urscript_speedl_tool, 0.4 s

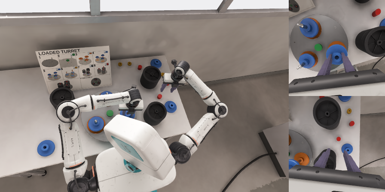R 356 992 530, 0 100 0, 100 0 4, 57. L 113 1039 365, 0 100 0, 100 0 7, 39. Base. Camera 1196, 19 89 42, 98 -20 0

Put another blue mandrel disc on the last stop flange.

speedl(in_tool([0.000, 0.000, 0.000, 0.00, 0.00, 0.00]), a=5) # right
rq_move(142) # right
speedl(in_tool([-0.001, 0.000, 0.141, 0.00, 0.00, 0.00]), a=5) # left
rq_move(197) # left
set_base([0.000, 0.000, 0.000])
